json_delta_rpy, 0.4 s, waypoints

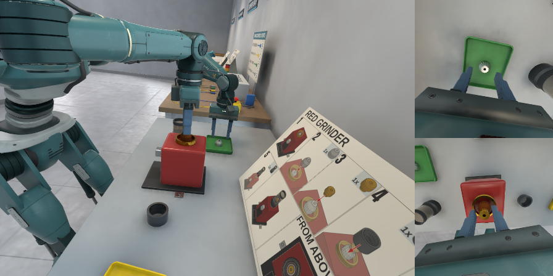R 488 -30 174, 1 0 -100, 32 -95 0, 35. L 566 230 55, 1 0 -100, -99 -12 -1, 50. Base. Camera 624 -562 408, -12 89 -43, 98 19 11

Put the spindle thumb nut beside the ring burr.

{"right": {"position": {"x": 0.0, "y": 0.0, "z": 1.2}, "rotation": {"roll": 0.4, "pitch": 0.2, "yaw": -52.6}}, "left": {"position": {"x": 0.0, "y": 0.0, "z": -0.1}}, "base": {"forward": -0.1, "left": 0.1, "turn_left": 0.0}}
